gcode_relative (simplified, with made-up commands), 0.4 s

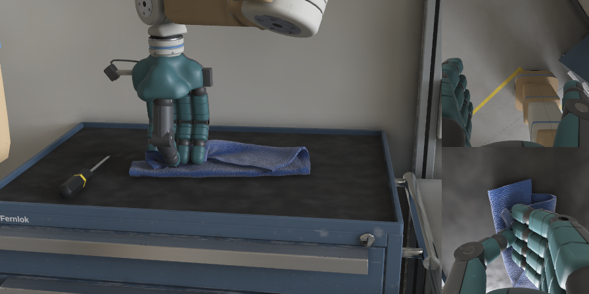R 350 -567 41, 0 -2 -100, 68 -73 1, 0, tips 0 -12 179, 43 5 183, 14 5 183, -14 5 183, -43 5 183. L 652 241 98, 0 0 -100, 0 -100 0, 156, tips 0 97 180, 43 -93 183, 14 -93 183, -14 -93 183, -43 -93 183. Camera -586 -41 407, 79 -53 -32, -57 -82 -3

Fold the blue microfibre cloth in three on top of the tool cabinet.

T1 G91 G1 X10.1 Y-5.2 Z21.1 A0.5 B-0.1 C0.5 S0.0
